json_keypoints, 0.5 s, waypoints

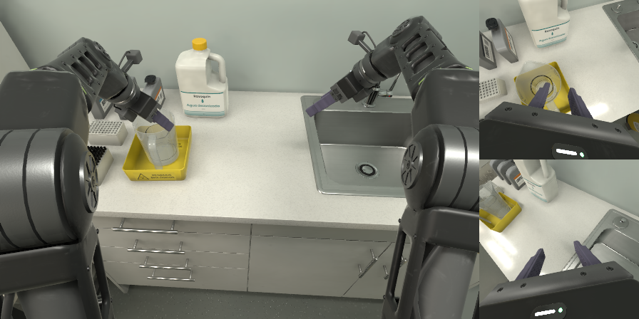R 669 -181 206, 36 45 -82, 78 -63 -1, 70. L 604 247 181, 46 -21 -86, -53 -85 -8, 45. Camera 53 4 634, 68 4 -73, 5 -100 0
{"right": {"points": [626.3, -234.7, 304.6, 634.1, -152.6, 206.5, 704.2, -209.1, 206.1]}, "left": {"points": [549.3, 271.5, 284.7, 587.3, 219.2, 178.5, 621.6, 274.2, 183.6]}}

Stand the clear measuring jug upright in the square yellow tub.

{"right": {"points": [626.0, -234.6, 304.9, 633.8, -152.5, 206.8, 703.8, -209.0, 206.4]}, "left": {"points": [502.2, 301.4, 343.7, 533.4, 238.2, 236.6, 581.2, 314.7, 243.6]}}
